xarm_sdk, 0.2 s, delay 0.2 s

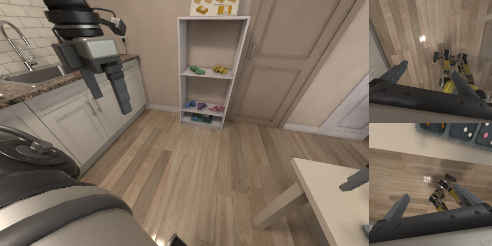R 358 -205 980, 0 0 -100, -75 -66 0, 110. L 222 337 1108, 0 0 -100, 0 -100 0, 110. Base. Head 35 39. Camera 110 50 1244, 64 45 -62, 57 -82 0
right.set_servo_cartesian([358.1, -205.2, 979.7, 179.9, -0.1, -49.0])
right.set_gripper_position(850)
left.set_servo_cartesian([222.3, 337.3, 1107.5, 179.9, 0.0, 0.0])
left.set_gripper_position(850)
base.move(0.0, 0.0, 0.0)
head.move(34.8, 38.7)

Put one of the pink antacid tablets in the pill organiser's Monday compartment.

right.set_servo_cartesian([357.9, -206.1, 979.0, 179.9, 0.0, -49.0])
left.set_servo_cartesian([222.9, 336.5, 1107.5, 180.0, -0.1, 0.0])
base.move(69.1, -8.3, -14.1)
